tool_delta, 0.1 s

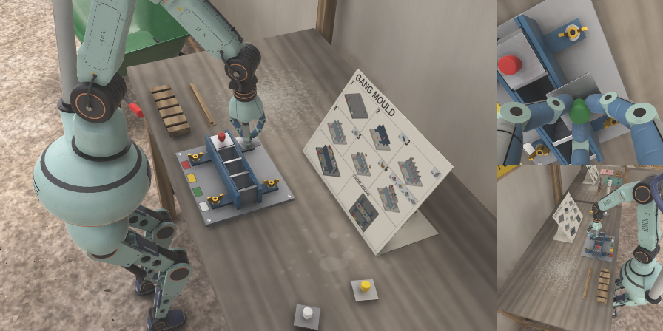R -2 946 1077, 5 100 7, 83 0 -55, 16, tips 0 -16 146, 13 7 146, -14 9 146. Base. Camera 1076, 0 70 71, 100 0 0

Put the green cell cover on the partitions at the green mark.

R450503492500497501485t500514493i482491490m519490488 B500500500
